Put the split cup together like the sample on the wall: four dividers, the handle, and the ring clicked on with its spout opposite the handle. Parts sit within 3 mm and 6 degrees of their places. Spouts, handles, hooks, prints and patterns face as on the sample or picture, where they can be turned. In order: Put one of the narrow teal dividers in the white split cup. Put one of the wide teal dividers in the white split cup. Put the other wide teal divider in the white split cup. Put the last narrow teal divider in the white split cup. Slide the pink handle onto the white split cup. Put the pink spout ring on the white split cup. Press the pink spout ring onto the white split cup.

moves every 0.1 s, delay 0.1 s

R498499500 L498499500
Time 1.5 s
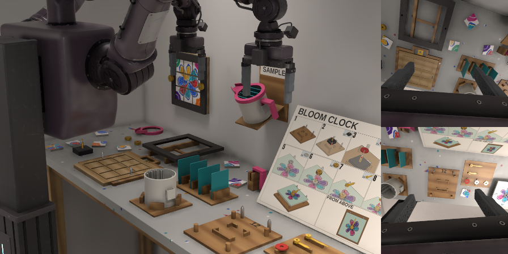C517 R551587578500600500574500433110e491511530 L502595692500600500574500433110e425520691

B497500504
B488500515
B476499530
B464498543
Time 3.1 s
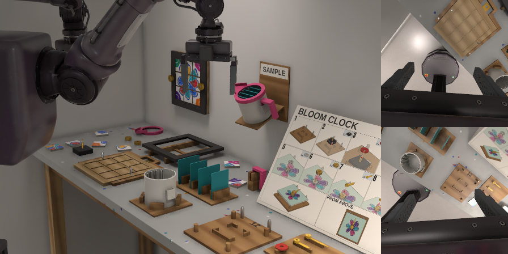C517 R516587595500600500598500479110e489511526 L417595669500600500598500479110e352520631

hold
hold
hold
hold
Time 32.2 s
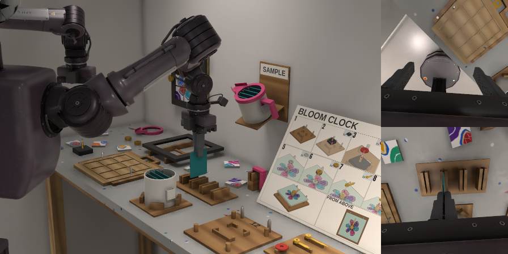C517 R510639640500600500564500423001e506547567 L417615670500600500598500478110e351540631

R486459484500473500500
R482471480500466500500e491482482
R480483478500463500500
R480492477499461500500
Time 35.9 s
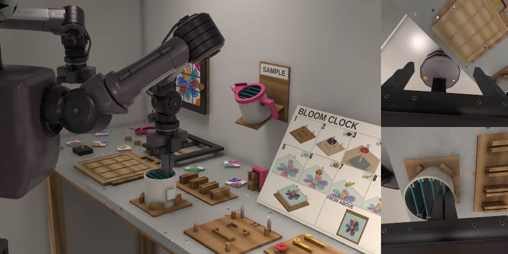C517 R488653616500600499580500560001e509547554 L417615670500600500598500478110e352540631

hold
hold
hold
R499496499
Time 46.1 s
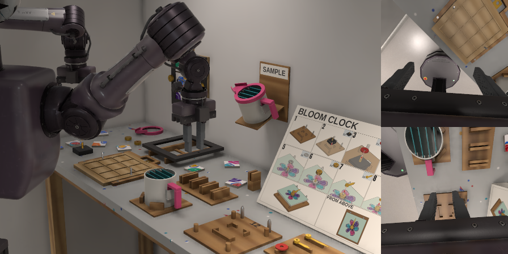C517 R507626598500600500580500560028e497539524 L417615670500600500598500479110e352540631

B510502485
B520504472
B530506460
B538508450
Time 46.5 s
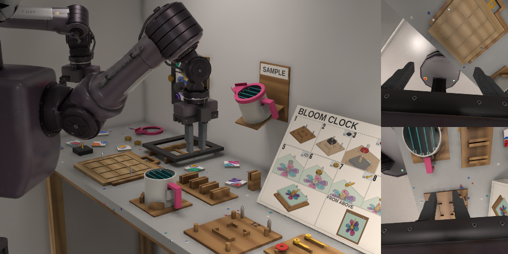C517 R510626595500600500583500555028e495539524 L424615673500600501596500473110e359540641

B543509441
B547509435
B550509431
B550508431
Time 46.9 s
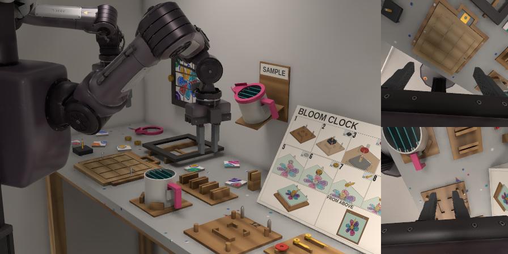C517 R518626593500600500592500539028e490539524 L448616685500600500590500456110e379540666

B548508433
B545508438
B540508444
B533506454
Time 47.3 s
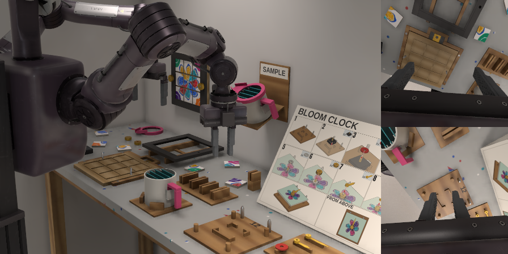C517 R527626587500600500598500520028e485539524 L477616690500600500579500439110e404540685

B525505465
B516504477
B507502490
hold
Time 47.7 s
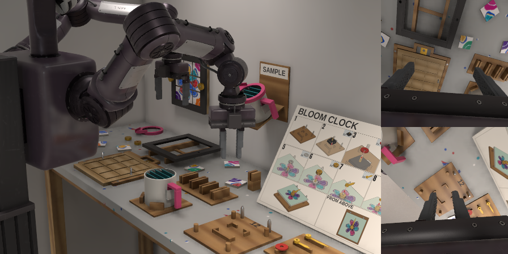C517 R531626583500600500599500510028e483539525 L491616691500600500573500431110e414540691

hold
hold
hold
hold
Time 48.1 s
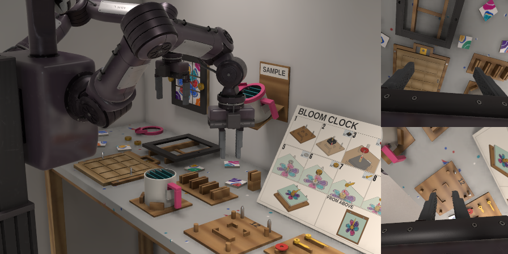C517 R530626583500600500599500511028e484539525 L490615691500600500573500432110e414540691

hold
hold
hold
hold
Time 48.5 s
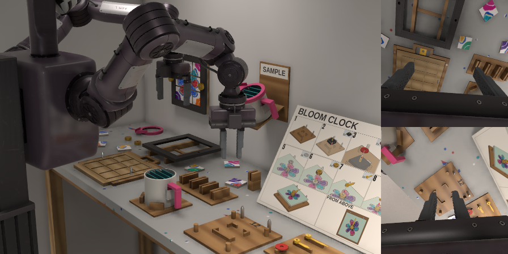C517 R530626583500600500599500510028e484539525 L490616691500600500573500431110e414540691

L496503507501500499500e499499500
L494507517e494497503
L490512530502501498500e488500511
L486516542503502496500e484507521
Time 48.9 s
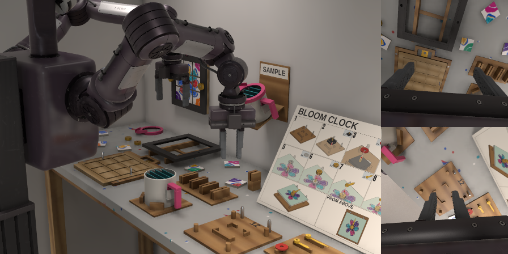C517 R530626583500600500599500510028e484539525 L489618696501600502573500431110e411539694

L483520550504502496500e482513527
L483521553505501495500e482513525
L483522553505501495500e481513523
L483522553504502496500e482518523
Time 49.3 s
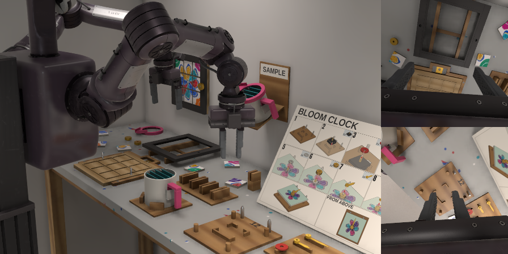C517 R530626583500600500599500510028e484539525 L483627718508599508571500429110e402545705

L483521553504502496500e482524525
L483522554505502495500e482524523
L483522554505502495500e483524520
L483521554505501495500e485524517
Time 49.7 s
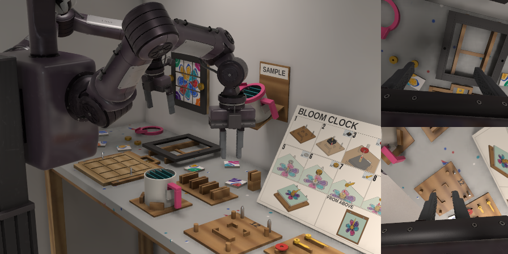C517 R530626583500600500599500510028e484539525 L476637742514598513568500427110e393555715

L483521553505501495500e486527516
L483521553505502495500e489524513
L483522553504502495500e492523510
L483521553504502495500e495526509
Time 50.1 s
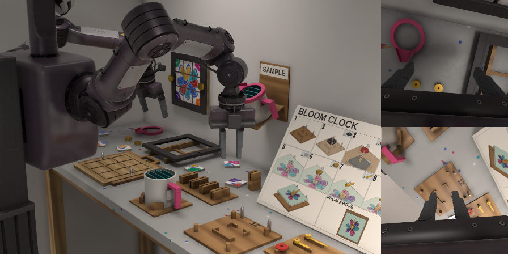C517 R530626583500600500599500510028e484539525 L469646766522596519567500425110e387565721

L484520550504501496500
L486518545504501496500
L490513533503501497500
L493507520502501498500
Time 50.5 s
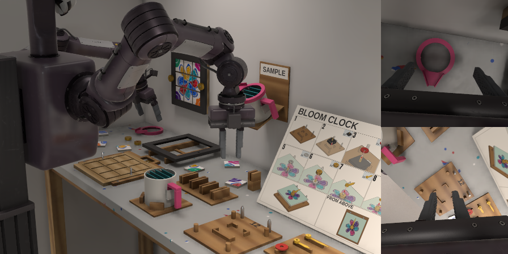C517 R530626583500600500599500510028e484539525 L463656787528593523565500424110e387574723

L497502508
L499499501501500499500
L499499499
hold
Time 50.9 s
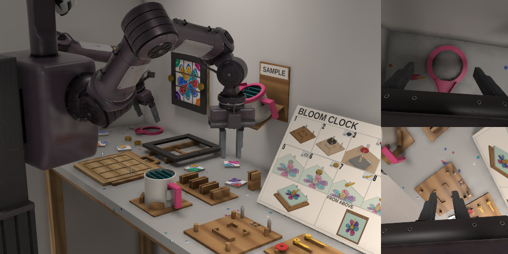C517 R530626583500600500599500510028e484539525 L462657791529592524564500423110e387575724

hold
hold
L499499498
L498499497
hold
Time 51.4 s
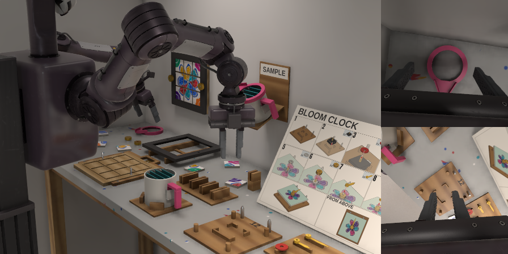C517 R530626583500600500599500510028e484539525 L462657790529592525564500424110e387575724

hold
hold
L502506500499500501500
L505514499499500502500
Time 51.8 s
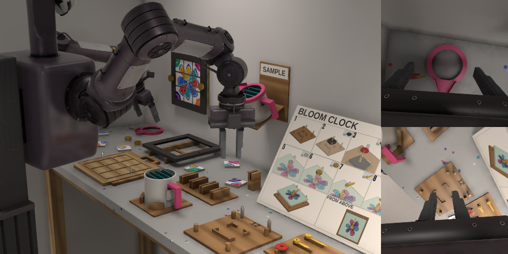C517 R530626583500600500599500510028e484539525 L462657790529592524565500424110e388575723

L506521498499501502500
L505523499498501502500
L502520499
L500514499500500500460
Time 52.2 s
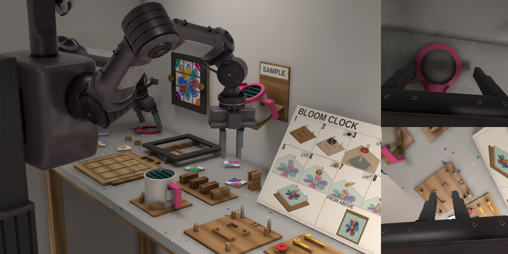C517 R530626583500600500599500510028e484539525 L465666790526594522564500423110e395582722

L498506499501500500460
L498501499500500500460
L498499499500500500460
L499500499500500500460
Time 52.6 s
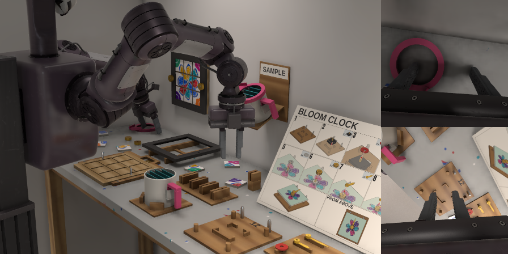C517 R530626583500600500599500510028e484539525 L465669790526594522564500423082e396583722

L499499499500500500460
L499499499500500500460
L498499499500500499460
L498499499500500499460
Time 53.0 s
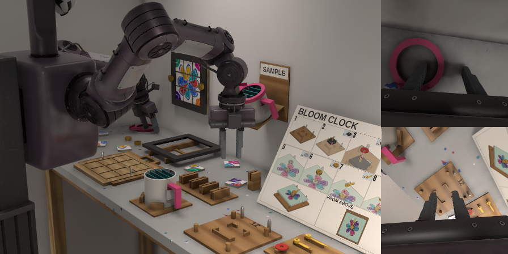C517 R530626583500600500599500510028e484539525 L465669790526594522564500423050e395583722

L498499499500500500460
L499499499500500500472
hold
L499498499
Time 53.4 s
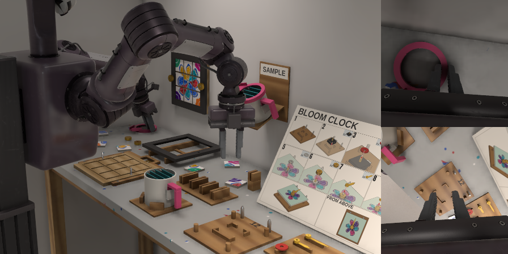C517 R530626583500600500599500510028e484539525 L465669790527594522564500423011e395583722

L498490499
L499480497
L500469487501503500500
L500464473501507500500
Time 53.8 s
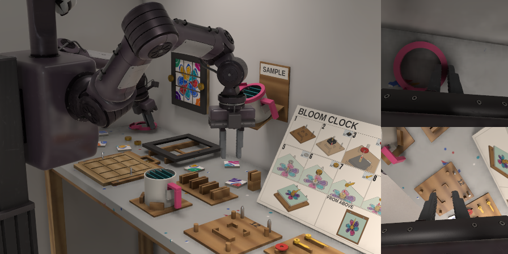C517 R530626583500600500599500510028e484539525 L465663789527594522563500423011e392578723

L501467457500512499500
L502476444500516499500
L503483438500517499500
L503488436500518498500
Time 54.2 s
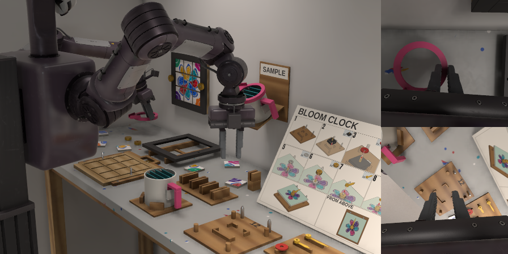C517 R530626583500600500599500510028e484539525 L466651769532593518547501412011e377569724

L503490435500518498500e479492499
L503490435500518498500e486492498
L504490435500518499500e491494498
L504491435499518499500e495496499
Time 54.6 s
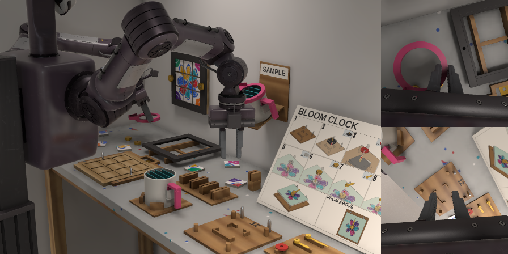C517 R530626583500600500599500510028e484539525 L468646741538592509522501402011e368566723

L504492435499518498500e499494498
L504492435500517498500e502495499
L504492435500517499500e507495499
L505491436499517498500e512494498
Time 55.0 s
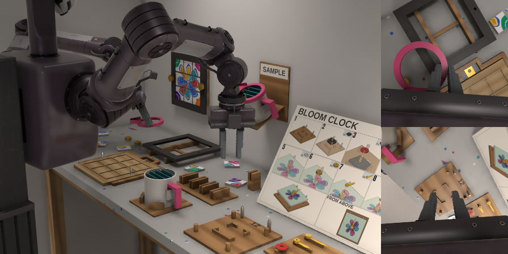C517 R530626583500600500599500510028e484539525 L469642713541591499496501400011e369564723

L505492436499517498500
L504493435499517498500
L504494435499517499500
L505494436499517499500e529492495
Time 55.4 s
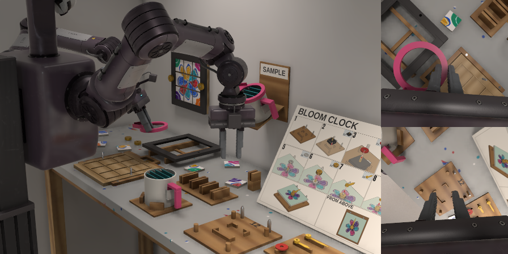C517 R530626583500600500599500510028e484539525 L472639685541590488471500404011e377561722

L506495436499516498500e533491492
L506495436499516498500e536492490
L506496436499516498500e539494487
L507498436499516499500e542496485
